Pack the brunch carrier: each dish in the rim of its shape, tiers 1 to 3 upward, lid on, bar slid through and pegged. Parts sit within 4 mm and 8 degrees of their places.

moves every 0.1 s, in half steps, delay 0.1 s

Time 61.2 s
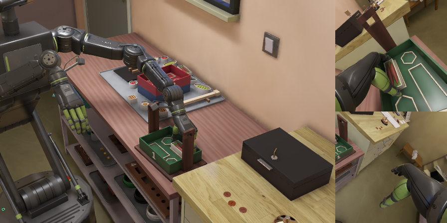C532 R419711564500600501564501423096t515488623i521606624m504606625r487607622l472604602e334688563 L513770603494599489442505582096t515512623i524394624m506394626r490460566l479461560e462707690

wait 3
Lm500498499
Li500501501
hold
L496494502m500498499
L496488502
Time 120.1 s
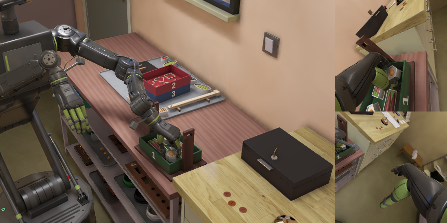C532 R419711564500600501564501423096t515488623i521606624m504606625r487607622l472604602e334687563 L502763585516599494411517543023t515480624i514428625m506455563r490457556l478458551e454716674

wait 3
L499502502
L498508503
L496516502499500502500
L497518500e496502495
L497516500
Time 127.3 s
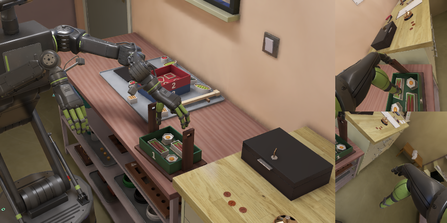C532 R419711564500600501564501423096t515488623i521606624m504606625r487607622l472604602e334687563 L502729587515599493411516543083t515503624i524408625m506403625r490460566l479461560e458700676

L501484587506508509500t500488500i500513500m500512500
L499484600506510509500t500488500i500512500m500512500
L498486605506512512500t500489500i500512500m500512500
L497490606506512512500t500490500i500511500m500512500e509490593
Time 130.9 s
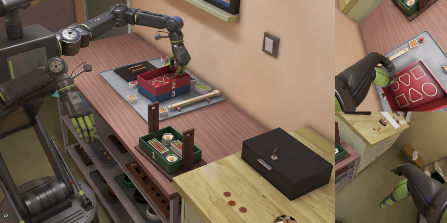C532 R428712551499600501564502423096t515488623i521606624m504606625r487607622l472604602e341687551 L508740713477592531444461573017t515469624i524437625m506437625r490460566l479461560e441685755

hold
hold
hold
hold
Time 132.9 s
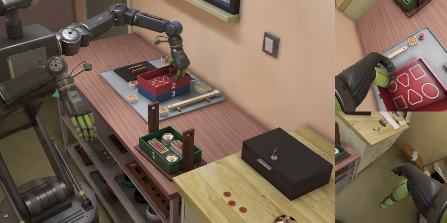C532 R427711553500600501564501423096t515488623i521606624m504606625r487607622l472604602e341687551 L506747716477592531444462573017t515469624i524437625m506437625r490460566l479461560e440685755

L497534500
L497530500
L497526498
L497518500
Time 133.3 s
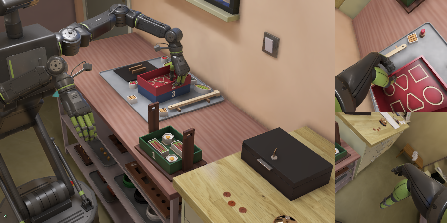C532 R427711553500600501564501423096t515488623i521606624m504606625r487607622l472604602e341687551 L506755716477592531444462573017t515469624i524437625m506437625r490460566l479461560e441685755

L497508500
L497502500
hold
hold
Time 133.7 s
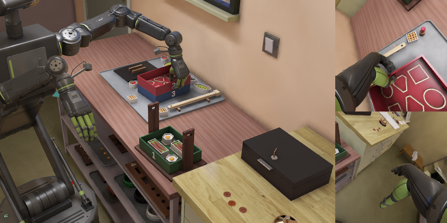C532 R427711553500600501564501423096t515488623i521606624m504606625r487607622l472604602e341687551 L506758716477592531444462573017t515469624i524437625m506437625r490460566l479461560e442686754

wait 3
L497496500
hold
hold
L498496499t500495500i500504500m500504500
hold
Li500504500m500504500
Lt500496500i500504500m500505500
Lt500501500i500504500
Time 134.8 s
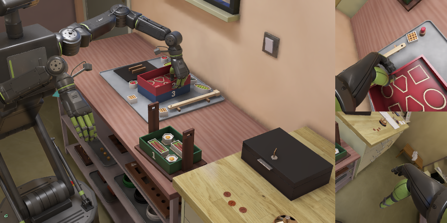C532 R427711553500600501564501423096t515488623i521606624m504606625r487607622l472604602e341687551 L506758716477592531444462573009t515465624i524440625m506441625r490460566l479461560e442686754

Li500504500m500505500
Li500505500m500505500
Li500505500m500499500
Lt500499500m500501500
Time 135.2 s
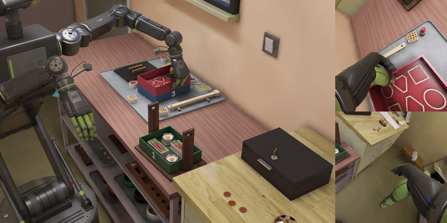C532 R427711553500600501564501423096t515488623i521606624m504606625r487607622l472604602e341687551 L506758716477592531444462574005t515466624i524445625m506446626r490460566l479461560e442686754

Lt501492498i499501499m500503498r500500499l500500499
Lt501486496i499503498m500507497r500500497l501500497
Lt502482494i498506497m499507496
Lt501484495r500500497
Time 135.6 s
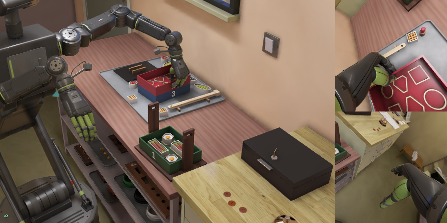C532 R427711553500600501564501423096t515488623i521606624m504606625r487607622l472604602e341687551 L506758716477592531444462573003t515465624i523446625m507447625r490460565l479461559e442686754

Li498507497m499508497r500500497l501499497
Lt502485495r500500497
Lr500500497
Lm499508496r500500497l500500498
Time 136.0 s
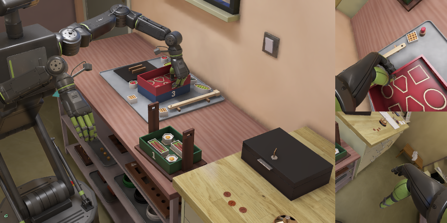C532 R427711553500600501564501423096t515488623i521606624m504606625r487607622l472604602e341687551 L506758716477593530444462574001t515464624i523447625m506447625r490460561l479460555e442686755

L497492500
L497486500r500499497l500500498
L497476500
L496466499
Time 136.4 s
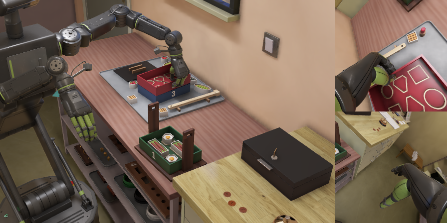C532 R427711553500600501564501423096t515488623i521606624m504606625r487607622l472604602e341687551 L506757716477593530444462574001t515464624i523447625m505447625r491460558l479460553e441685755

L496464499502500501500r499499499l500499499
L498470499
L498480499
Lt501485494r500498499l500499499
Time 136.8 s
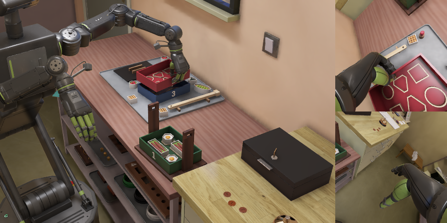C532 R427711553500600501564501423096t515488623i521606624m504606625r487607622l472604602e341687551 L506751716477592531444462573002t515464624i523447625m505447625r490459557l479459552e441685755

hold
hold
L498484499
L496472495500498500500
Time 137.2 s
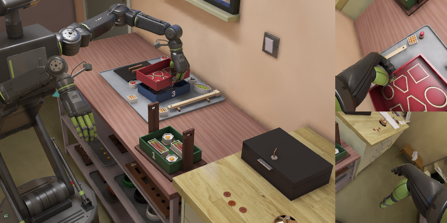C532 R427711553500600501564501423096t515488623i521606624m504606625r487607622l472604602e341687551 L506750716477592531444462573001t515464624i523447625m505447625r490457556l478458551e441685755

L496460482502492501500
L495450466502488501500
L493446445500482500500
L490444429500474500500
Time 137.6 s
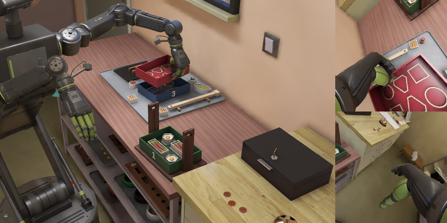C532 R427711553500600501564501423096t515488623i521606624m504606625r487607622l472604602e341687551 L506743712475592530440461570001t515464624i523447625m505447625r490457556l478458551e441685755

L488446417502470501500
L488450415502468501500
L489452413500468500500t500485495
L489450413500466500500
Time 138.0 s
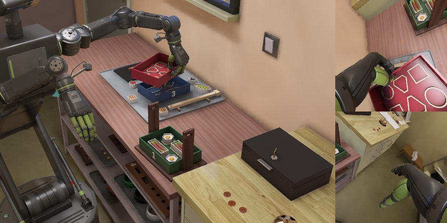C532 R427711553500600501564501423096t515488623i521606624m504606625r487607622l472604602e341687551 L505732694470592524427462556001t515464624i523447625m505447625r490457556l478458551e448688749

L488450412500466500500
L488450412500468500500
L486452413500468500500
L486456413499466502500e544508416
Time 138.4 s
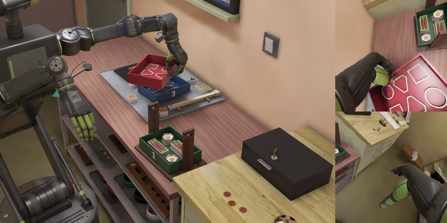C532 R427711553500600501564501423096t515488623i521606624m504606625r487607622l472604602e341687551 L503721674466593515415463536002t514464624i523447625m505447625r490457556l478458551e459694735

L488462412499466502500e538500414
L487470409500466500500e534490413
Re502502501 L487482406500466500500e526482417
Re502502501 L486488403500466500500e518470421
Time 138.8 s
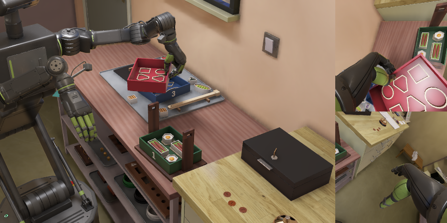C532 R427712553500600501564501423096t515488623i521606624m504606625r487607622l472604602e341687551 L501714654463593505408463513001t514464624i523447625m505447625r490457556l478458551e467694716

L485494402500464500500e511464424
L485496402499464502500e506460420
L486496403499464502500e500458418
L486496403498462499500e494454414
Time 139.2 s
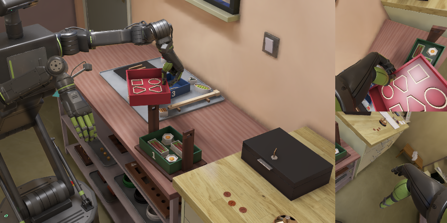C532 R427711553500600501564501423096t515488623i521606624m504606625r487607622l472604602e342688551 L498713631463593496408463488001t514464624i523447625m505447625r490457556l478458551e470686699

L485496402498462499500e487460409
L485498405498464499500e482476403
L487510416500470500500
L489526433500474500500
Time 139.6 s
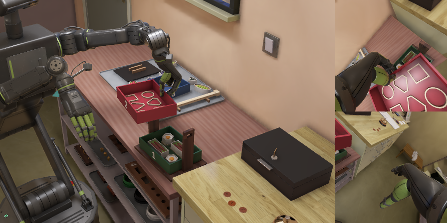C532 R427711553500600501564501423096t515488623i521606624m504606625r487607622l472604602e342688551 L496713609467593485415464463001t514464624i523447625m505447625r490457556l478458551e468678678

L491548454498482499500
L493568475498490499500
L496584492
L497594498
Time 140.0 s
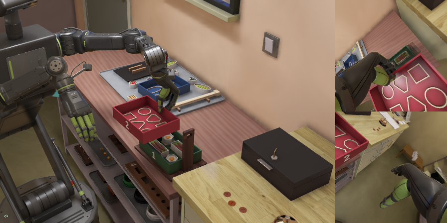C532 R427711553500600501564501423096t515488623i521606624m504606625r487607622l472604602e342688551 L495724598471594481420465451001t514464624i523447625m505447625r490457556l478458551e466682667

L497594500e505542504
L497584500e502536507
L498566503e502530501
L496548502
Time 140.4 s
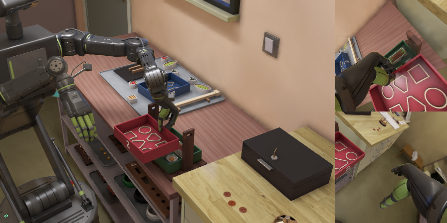C532 R427711553500600501564501423096t515488623i521606624m504606625r487607622l472604602e342688551 L495745598470594481420465451001t514464624i523447625m505447625r490457556l478458551e467692669

L496528502
L497510500
hold
hold
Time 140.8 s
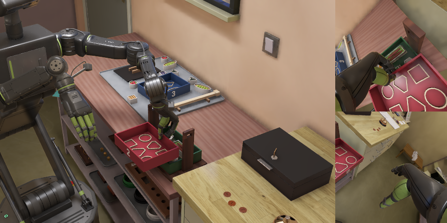C532 R427711553500600501564501423096t515488623i521606624m504606625r487607622l472604602e342688551 L495753598471594481420465451001t514464624i523447625m505447625r490457556l478458551e467695669

hold
L497496500499500502500
hold
Lt500485495i499506498
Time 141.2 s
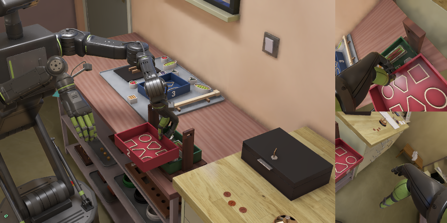C532 R427711553500600501564501423096t515488623i521606624m504606625r487607622l472604602e342688551 L495753598470593480420464451001t514464624i523447625m505447625r490457556l478458551e467695669

hold
hold
L499496502
L500496503502498501500
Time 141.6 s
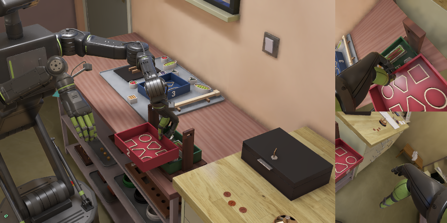C532 R427711553500600501564501423096t515488623i521606624m504606625r487607622l472604602e342688551 L495753598470593480421464451001t514464624i523447625m505447625r490457556l478458551e467695669

L504496505
L505496506502498501500
L505496506
L505494506
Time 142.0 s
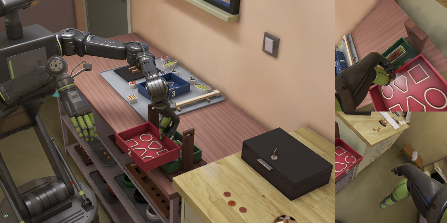C532 R427711553500600501564501423096t515488623i521606624m504606625r487607622l472604602e342688551 L496753599470593481421464449001t514464624i523447625m505447625r490457556l478458551e467695669

L505494506500500500500
L505496506
hold
hold
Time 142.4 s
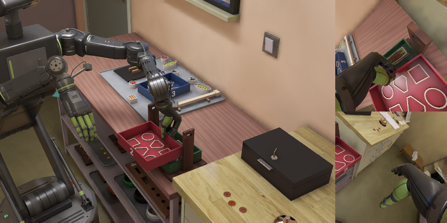C532 R427711553500600501564501423096t515488623i521606624m504606625r487607622l472604602e342688551 L498753600470594482421465449001t514464624i523447625m505447625r490457556l478458551e467695669

hold
L504496505
L512496511
L523496519
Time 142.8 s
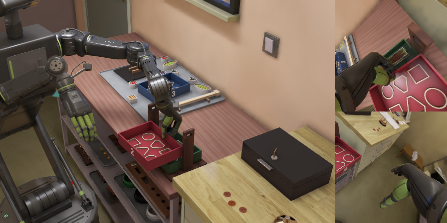C532 R427711553500600501564501423096t515488623i521606624m504606625r487607622l472604602e342688551 L498753601470594482421465449001t514464624i523447625m505447625r490457556l478458551e467695669

L533498526
L539498531
L539498531
L538496530
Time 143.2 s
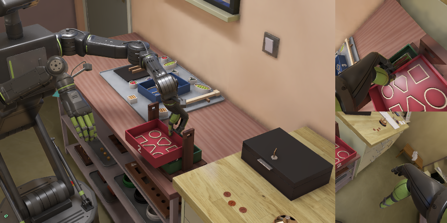C532 R427711553500600501564501423096t515488623i521606624m504606625r487607622l472604602e342688551 L506753606470594482422465449001t514464624i523447625m505447625r490457556l478458551e468696672

L538496530
L534498528
L526498522
L515498513
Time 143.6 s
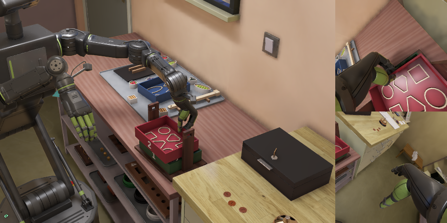C532 R427711553500600501564501423096t515488623i521606624m504606625r487607622l472604602e342688551 L515753612470594482422465449001t514464624i523447625m505447625r490457556l478458551e468696674

L507498508
hold
hold
hold
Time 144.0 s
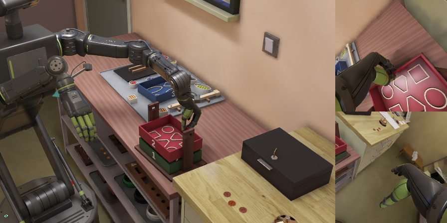C532 R427711553500600501564501423096t515488623i521606624m504606625r487607622l472604602e342688551 L518754614470594482421465449001t514464624i523447625m505447625r490457556l478458551e468696674

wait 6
L496498502500500500500
L498500503
L498506503
L499508502
